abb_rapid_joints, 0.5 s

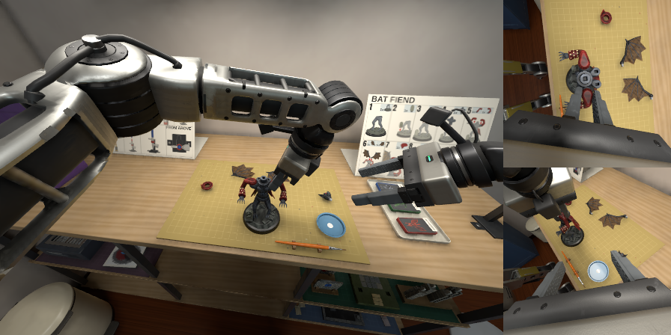R joints -6 77 18 132 102 -65 -19, 370 -233 199, 39 59 -71, 84 -55 0, 85. L joints 105 -9 -101 77 96 -99 -31, 416 -59 161, 16 33 -93, 91 -42 1, 20. Torso joints 389. Base. Head 0 40. Camera 125 0 452, 76 0 -65, 0 -100 0
T_ROB_R: MoveAbsJ [-5.5,76.6,17.9,132.1,101.7,-64.8,-18.8], vmax, fine, tool0;
T_ROB_R: g_MoveTo 85.0;
T_ROB_L: MoveAbsJ [105.0,-9.3,-100.6,77.0,96.4,-99.0,-31.0], vmax, fine, tool0;
T_ROB_L: g_MoveTo 20.0;
Set_torso [389.4];
Set_base [0.0,0.0,0.0];
Set_head [0.1,40.2];

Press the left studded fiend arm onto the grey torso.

T_ROB_R: MoveAbsJ [-5.6,76.6,17.9,132.1,101.7,-64.8,-18.8], vmax, fine, tool0;
T_ROB_L: MoveAbsJ [104.9,-9.4,-100.6,76.8,96.3,-99.0,-31.1], vmax, fine, tool0;
T_ROB_L: g_MoveTo 35.0;
